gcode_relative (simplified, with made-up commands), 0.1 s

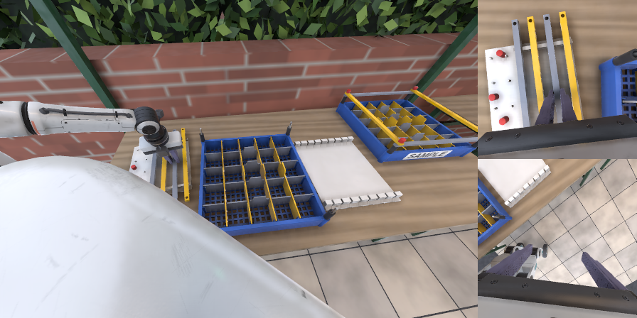R 350 -370 295, 0 1 -100, -8 -100 -1, 128. L 348 507 28, 18 19 -97, 74 -67 0, 15. Base. Head 33 50. Camera 135 42 550, 54 35 -77, 54 -84 0

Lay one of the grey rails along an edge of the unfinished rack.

T2 G91 G1 X0.0 Y0.0 Z10.5 A0.0 B0.0 C0.0 S0.0
